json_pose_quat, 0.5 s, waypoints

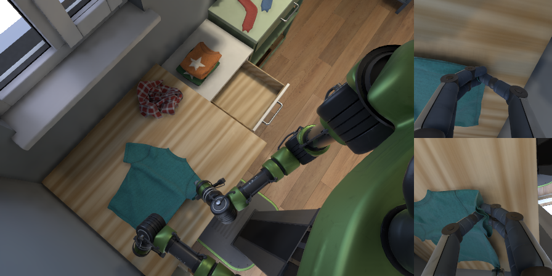R 262 28 829, 19 1 -98, -95 27 -18, 0, tips 0 -5 146, 12 4 146, -12 6 148. L 303 308 809, 1 0 -100, -7 100 0, 0, tips 0 2 140, 12 -2 143, -12 -9 145. Base. Camera 210 106 1918, 15 -24 -96, -79 -61 3
{"right": {"position": [0.262, 0.028, 0.829], "rotation": [0.079, -0.603, 0.792, -0.054], "gripper": 0.000, "thumb": [0.000, -0.005, 0.146], "index": [0.012, 0.004, 0.146], "middle": [-0.012, 0.006, 0.148]}, "left": {"position": [0.303, 0.308, 0.809], "rotation": [0.007, -0.035, 0.999, -0.001], "gripper": 0.000, "thumb": [0.000, 0.002, 0.140], "index": [0.012, -0.002, 0.143], "middle": [-0.012, -0.009, 0.145]}, "base": [0.000, 0.000, 0.000]}

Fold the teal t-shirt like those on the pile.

{"right": {"position": [0.245, 0.028, 0.822], "rotation": [0.076, -0.601, 0.794, -0.051], "thumb": [0.000, 0.023, 0.128], "index": [0.012, -0.017, 0.135], "middle": [-0.012, -0.017, 0.135]}, "left": {"position": [0.286, 0.309, 0.808], "rotation": [0.004, -0.035, 0.999, -0.001], "thumb": [0.000, -0.011, 0.133], "index": [0.012, 0.008, 0.138], "middle": [-0.012, 0.006, 0.138]}, "base": [-0.001, 0.000, 0.000]}
